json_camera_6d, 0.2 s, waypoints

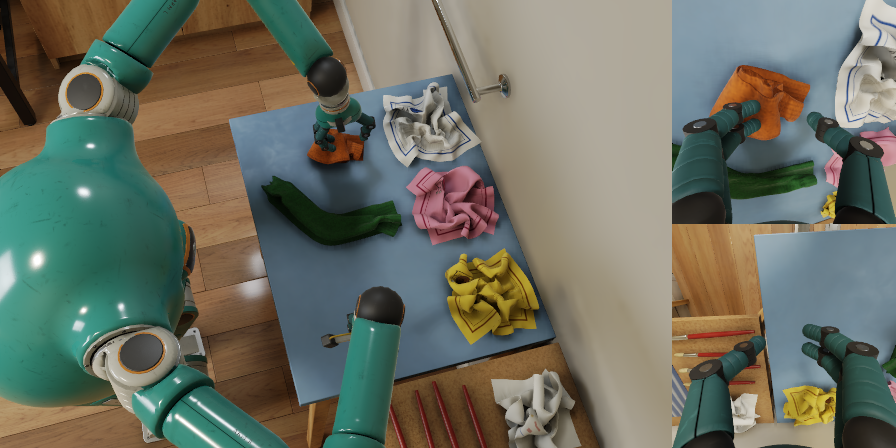R 52 223 1328, -6 41 91, -27 -89 38, 40, tips 0 -29 145, 12 28 147, -12 28 147. L 23 -179 1580, 17 38 91, 98 -19 -10, 51, tips 0 35 145, 12 -34 147, -12 -34 146. Base. Camera 2180, 5 -41 -91
{"right": {"position": [0.052, 0.223, 1.328], "rotation": [-0.961, 0.225, -0.161, -0.270, -0.886, 0.377], "gripper": 0.040, "thumb": [0.000, -0.029, 0.145], "index": [0.012, 0.028, 0.147], "middle": [-0.012, 0.028, 0.147]}, "left": {"position": [0.023, -0.179, 1.580], "rotation": [-0.135, -0.907, 0.399, 0.977, -0.190, -0.102], "gripper": 0.051, "thumb": [0.000, 0.035, 0.145], "index": [0.012, -0.034, 0.147], "middle": [-0.012, -0.034, 0.146]}, "base": [0.000, 0.000, 0.000]}

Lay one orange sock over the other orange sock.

{"right": {"position": [0.052, 0.223, 1.328], "rotation": [-0.961, 0.225, -0.161, -0.270, -0.886, 0.377], "gripper": 0.041, "thumb": [0.000, -0.030, 0.145], "index": [0.012, 0.029, 0.147], "middle": [-0.012, 0.028, 0.147]}, "left": {"position": [0.021, -0.185, 1.566], "rotation": [-0.133, -0.909, 0.394, 0.980, -0.181, -0.085], "gripper": 0.062, "thumb": [0.000, 0.040, 0.145], "index": [0.012, -0.039, 0.147], "middle": [-0.012, -0.039, 0.146]}, "base": [-0.001, 0.000, 0.000]}
